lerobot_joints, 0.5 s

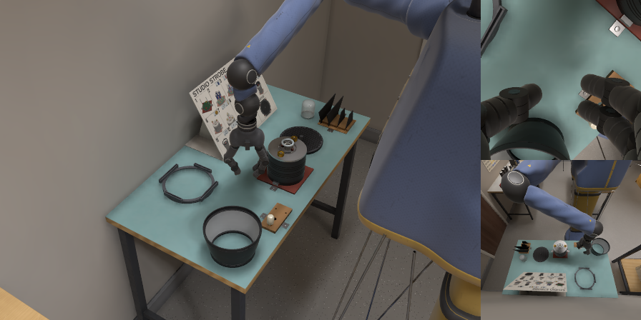R joints 86 32 -116 112 -65 -14 -45, 621 -129 923, 0 0 -100, -84 -54 0, 39, tips 0 -31 177, 15 30 178, -15 30 178. Torso joints 916. Base. Camera -35 996 2070, 40 -65 -65, -85 -52 0
{"j1.pos": 85.7, "j2.pos": 32.2, "j3.pos": -116.0, "j4.pos": 111.8, "j5.pos": -64.9, "j6.pos": -13.6, "j7.pos": -45.5, "grip.pos": 25, "thumb_x.pos": 0.0, "thumb_y.pos": -31.4, "thumb_z.pos": 176.7, "index_x.pos": 15.2, "index_y.pos": 29.8, "index_z.pos": 178.3, "middle_x.pos": -15.2, "middle_y.pos": 29.8, "middle_z.pos": 178.4, "t1.pos": 915.7, "forward.pos": 0.0, "left.pos": 0.0, "turn_left.pos": 0.0}

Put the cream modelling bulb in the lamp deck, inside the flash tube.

{"j1.pos": 84.9, "j2.pos": 27.7, "j3.pos": -122.0, "j4.pos": 115.9, "j5.pos": -60.5, "j6.pos": -18.7, "j7.pos": -82.5, "grip.pos": 25, "thumb_x.pos": 0.0, "thumb_y.pos": -31.6, "thumb_z.pos": 176.7, "index_x.pos": 15.2, "index_y.pos": 30.3, "index_z.pos": 178.5, "middle_x.pos": -15.2, "middle_y.pos": 30.2, "middle_z.pos": 178.3, "t1.pos": 915.4, "forward.pos": 0.0, "left.pos": 0.0, "turn_left.pos": 0.0}
